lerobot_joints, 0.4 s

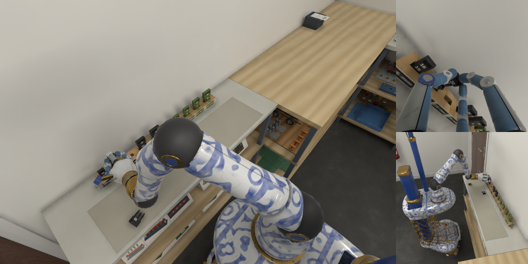R joints -29 48 2 114 36 -64 46, 658 192 114, 98 -5 -21, 7 -84 53, 18, tips 0 -20 147, 2 1 143, -23 16 149. Torso joints 509. Base. Camera 101 283 793, 45 -45 -77, -73 -69 -2
{"j1.pos": -28.5, "j2.pos": 48.2, "j3.pos": 1.6, "j4.pos": 114.5, "j5.pos": 35.8, "j6.pos": -64.2, "j7.pos": 45.8, "grip.pos": 13, "thumb_x.pos": 0.0, "thumb_y.pos": -20.0, "thumb_z.pos": 147.3, "index_x.pos": 2.4, "index_y.pos": 1.3, "index_z.pos": 142.7, "middle_x.pos": -23.3, "middle_y.pos": 15.9, "middle_z.pos": 149.1, "t1.pos": 508.6, "forward.pos": 0.0, "left.pos": 0.0, "turn_left.pos": 0.0}

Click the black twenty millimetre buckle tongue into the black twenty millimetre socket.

{"j1.pos": -30.6, "j2.pos": 49.1, "j3.pos": 1.3, "j4.pos": 112.3, "j5.pos": 41.5, "j6.pos": -63.8, "j7.pos": 40.6, "grip.pos": 10, "thumb_x.pos": 0.0, "thumb_y.pos": -17.2, "thumb_z.pos": 147.1, "index_x.pos": 2.5, "index_y.pos": 0.5, "index_z.pos": 142.4, "middle_x.pos": -21.3, "middle_y.pos": 13.3, "middle_z.pos": 148.4, "t1.pos": 508.5, "forward.pos": 0.0, "left.pos": 0.0, "turn_left.pos": 0.0}
